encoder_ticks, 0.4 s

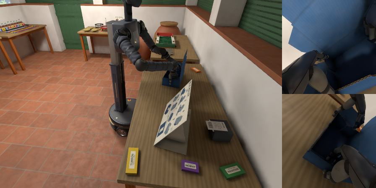R joints 61 35 -82 85 87 -57 -46, 509 -104 37, 0 -15 -99, 3 99 -15, 29, tips 15 27 123, 21 70 125, 4 72 125, -12 69 122, -27 71 109. L joints 23 31 -52 117 -1 -81 59, 494 113 74, 16 1 -99, -99 -3 -16, 96, tips 15 18 120, 21 -108 123, 4 -112 122, -12 -112 119, -28 -110 99. Torso joints 748. Base. Camera 665 -1380 780, -28 77 -57, 94 34 0
2740,2449,1111,3013,3041,1394,1526,29,15,27,123,21,70,125,4,72,125,-12,69,122,-27,71,109,2315,2396,1460,3383,2036,1125,2717,96,15,18,120,21,-108,123,4,-112,122,-12,-112,119,-28,-110,99,748,0,0,2048

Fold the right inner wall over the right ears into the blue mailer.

2737,2450,1114,2999,3057,1384,1488,10,16,40,121,20,58,123,4,65,124,-12,67,121,-27,68,109,2317,2392,1462,3370,2055,1123,2712,95,15,16,121,22,-113,121,5,-103,124,-12,-112,119,-28,-110,99,747,0,0,2048
